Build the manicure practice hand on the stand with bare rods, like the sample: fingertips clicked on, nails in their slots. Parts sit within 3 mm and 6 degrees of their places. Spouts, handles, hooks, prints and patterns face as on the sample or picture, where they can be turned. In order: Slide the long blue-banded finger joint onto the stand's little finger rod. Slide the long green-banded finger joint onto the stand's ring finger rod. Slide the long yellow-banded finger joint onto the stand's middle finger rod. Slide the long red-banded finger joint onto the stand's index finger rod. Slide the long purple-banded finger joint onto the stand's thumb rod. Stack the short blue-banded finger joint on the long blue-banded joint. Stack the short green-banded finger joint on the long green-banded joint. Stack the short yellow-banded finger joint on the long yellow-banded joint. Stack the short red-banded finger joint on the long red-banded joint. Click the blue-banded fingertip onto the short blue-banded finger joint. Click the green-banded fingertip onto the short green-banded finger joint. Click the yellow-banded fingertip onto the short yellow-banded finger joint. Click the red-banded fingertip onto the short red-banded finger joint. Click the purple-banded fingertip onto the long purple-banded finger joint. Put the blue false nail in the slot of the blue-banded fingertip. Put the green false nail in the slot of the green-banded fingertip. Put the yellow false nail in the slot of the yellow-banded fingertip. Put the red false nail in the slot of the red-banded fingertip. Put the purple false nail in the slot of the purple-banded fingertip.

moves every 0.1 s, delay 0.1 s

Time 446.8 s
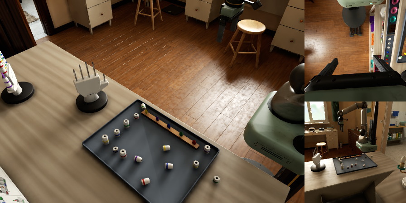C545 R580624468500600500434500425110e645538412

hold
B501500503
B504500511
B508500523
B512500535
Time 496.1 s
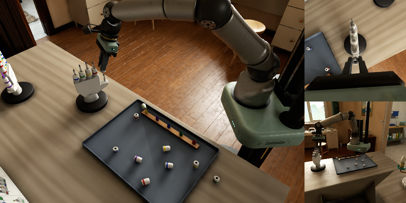C545 R449646442469594485455500589019e542569406

hold
hold
R500505500
R500509500
R500510500
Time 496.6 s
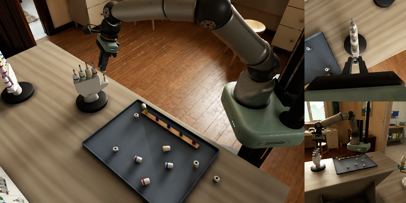C545 R449647442469594485455500589019e542570406

R500511500
R500521501
R500530500
R500523500
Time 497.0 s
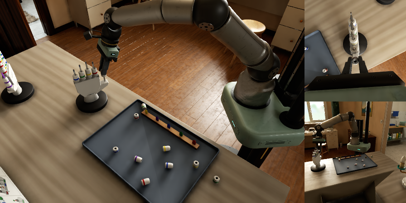C545 R449655443469594485455500589019e539572406

R500511500
hold
hold
R500502500500500499517
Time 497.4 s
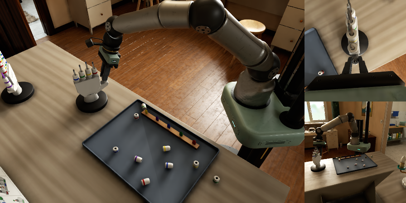C545 R449659443469594485455500589019e539573406

hold
hold
hold
hold
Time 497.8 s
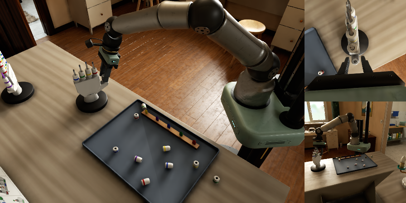C545 R449660443470594484455500589036e538573406

hold
R500494500
R500484500
R505476495500500501500
R513472486e521482490
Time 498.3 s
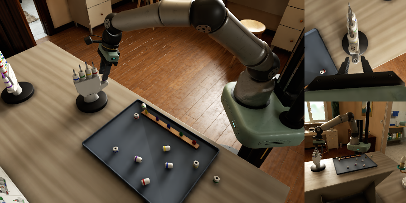C545 R450654442469594484455500589036e541570406

R523482476499500502500e527479484
R529500467498500502500
R528513460499500502500
R522517455499500503500
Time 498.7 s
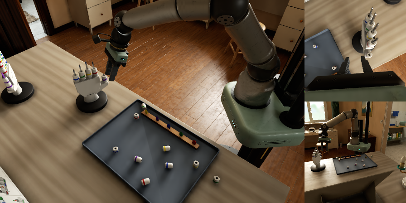C545 R460652428466593483455500589036e554562399

R515518451498500503500
R508517449498500502500
R503517448499500502500
R502517448499500503500e509507478
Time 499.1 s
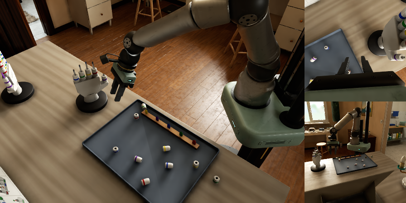C545 R464659405462591481455500589036e560560391

R503518448498500503500e508508478
R503518448498500503500e507508480
R502516449498500503500e506509481
R502516450499499503500
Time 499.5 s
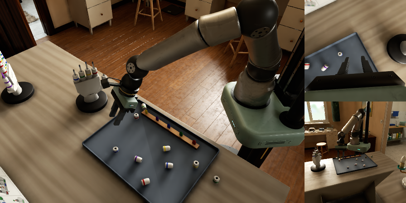C545 R465667382458588479455500589036e563564381

R501514457499500503500
R501510470499500502500
R501505483
hold
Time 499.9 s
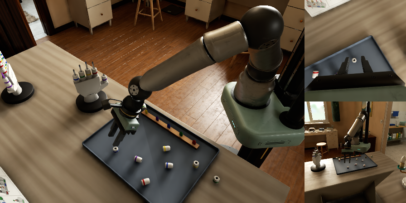C545 R465672368456587478455500589036e564568376

R500500499
hold
R500500500
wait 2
R500507500
R500515500
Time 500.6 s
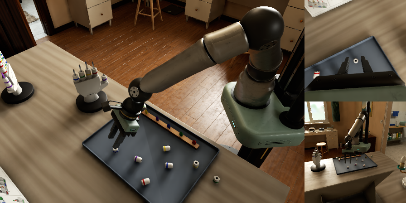C545 R465672368456587478455500589036e564568376

R500523500
R500526500e488511497
R500522500e490510497
R500514500e493506499
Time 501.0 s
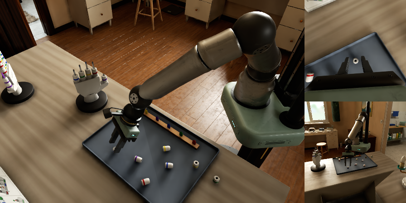C545 R465682368456587478455500589036e559572375

R500506500e497503500
Re499501500
R500500500
hold
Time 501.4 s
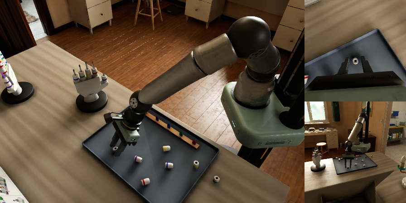C545 R465685368456587478455500589036e558573375

R500500500500500500464
hold
hold
hold
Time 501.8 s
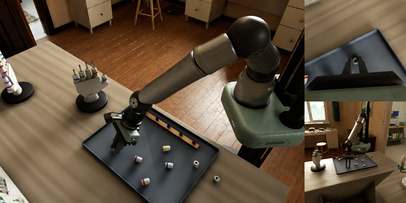C545 R465685368456587478455500589018e558573375

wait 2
R500498500
R499490501
R497479504
R489471515
R481466527
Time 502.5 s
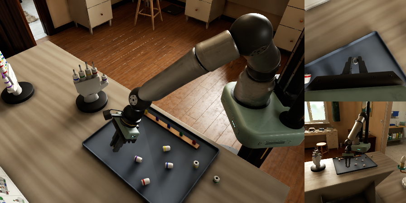C545 R464678369456587478455500589018e560570377

R476466534e494493513
R475466535e492496514
R475467535e490497515
R474467537e488498516
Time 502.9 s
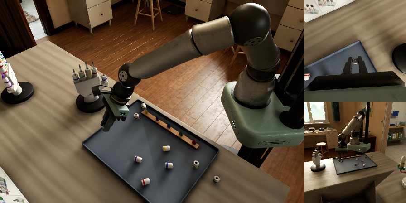C545 R454663384456587478455500589018e557567384

R474467536e486500516
R475467536e485501517
R475467536e484502518
R475468536e482504520
